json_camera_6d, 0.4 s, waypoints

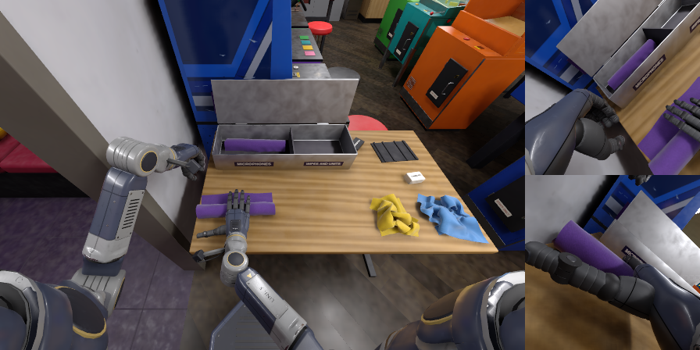R -100 164 738, -3 17 98, -6 -98 17, 96, tips 123 8 35, 26 142 98, 5 150 106, -17 145 98, -40 123 85. L -206 -9 624, 1 56 83, -25 80 -54, 22, tips 15 -28 125, 21 -66 126, 4 -66 126, -13 -66 121, -28 -68 110. Base. Head 0 52. Camera 660, 0 -61 -79
{"right": {"position": [-0.100, 0.164, 0.738], "rotation": [-0.998, 0.054, -0.037, -0.060, -0.983, 0.171], "gripper": 0.096, "thumb": [0.123, 0.008, 0.035], "index": [0.026, 0.142, 0.098], "middle": [0.005, 0.150, 0.106], "ring": [-0.017, 0.145, 0.098], "little": [-0.040, 0.123, 0.085]}, "left": {"position": [-0.206, -0.009, 0.624], "rotation": [0.969, 0.197, -0.150, -0.247, 0.805, -0.540], "gripper": 0.022, "thumb": [0.015, -0.028, 0.125], "index": [0.021, -0.066, 0.126], "middle": [0.004, -0.066, 0.126], "ring": [-0.013, -0.066, 0.121], "little": [-0.028, -0.068, 0.110]}, "base": [0.000, 0.000, 0.000], "head": [0.001, 0.908]}

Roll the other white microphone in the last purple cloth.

{"right": {"position": [-0.102, 0.146, 0.754], "rotation": [-0.998, 0.055, -0.039, -0.061, -0.984, 0.170], "gripper": 0.096, "thumb": [0.124, 0.008, 0.035], "index": [0.027, 0.143, 0.097], "middle": [0.005, 0.150, 0.105], "ring": [-0.017, 0.145, 0.097], "little": [-0.040, 0.122, 0.086]}, "left": {"position": [-0.205, -0.009, 0.624], "rotation": [0.969, 0.197, -0.150, -0.247, 0.805, -0.540], "gripper": 0.022, "thumb": [0.015, -0.027, 0.125], "index": [0.021, -0.066, 0.125], "middle": [0.004, -0.066, 0.125], "ring": [-0.013, -0.065, 0.122], "little": [-0.028, -0.068, 0.110]}, "base": [0.000, 0.000, 0.000], "head": [0.002, 0.908]}
